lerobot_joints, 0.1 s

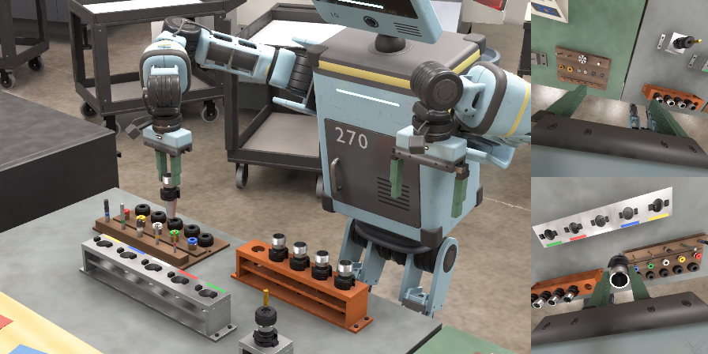R joints 128 50 -116 100 107 -83 45, 466 -292 260, -1 0 -100, 0 -100 0, 32. L joints 130 55 -96 90 -73 108 -143, 457 356 402, 0 0 -100, 0 -100 0, 110. Torso joints 504. Base. Camera 1644 998 1021, -70 -59 -40, -65 76 0
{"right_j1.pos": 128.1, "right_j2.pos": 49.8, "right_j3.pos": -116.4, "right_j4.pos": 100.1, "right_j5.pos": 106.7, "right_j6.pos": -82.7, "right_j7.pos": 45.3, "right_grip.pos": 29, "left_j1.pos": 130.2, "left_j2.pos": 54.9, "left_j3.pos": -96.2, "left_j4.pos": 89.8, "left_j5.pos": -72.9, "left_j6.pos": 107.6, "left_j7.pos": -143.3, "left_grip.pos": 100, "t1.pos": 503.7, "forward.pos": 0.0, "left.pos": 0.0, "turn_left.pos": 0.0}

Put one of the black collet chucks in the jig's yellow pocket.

{"right_j1.pos": 126.4, "right_j2.pos": 50.0, "right_j3.pos": -117.2, "right_j4.pos": 90.6, "right_j5.pos": 106.2, "right_j6.pos": -83.3, "right_j7.pos": 35.9, "right_grip.pos": 1, "left_j1.pos": 130.2, "left_j2.pos": 54.9, "left_j3.pos": -96.2, "left_j4.pos": 89.8, "left_j5.pos": -72.9, "left_j6.pos": 107.6, "left_j7.pos": -143.3, "left_grip.pos": 100, "t1.pos": 503.5, "forward.pos": -0.2, "left.pos": -0.1, "turn_left.pos": 0.0}
